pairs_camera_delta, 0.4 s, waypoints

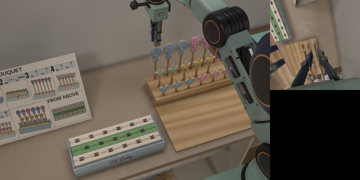R 84 -204 1229, 4 65 76, -32 -71 62, 22. Base. Camera 1095, -3 -65 -76

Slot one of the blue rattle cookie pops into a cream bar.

position x=+3 y=+5 z=+12 rotation rx=+0.5 ry=+0.0 rz=+0.0 | base forward=+0 left=+0 turn_left=+0.0
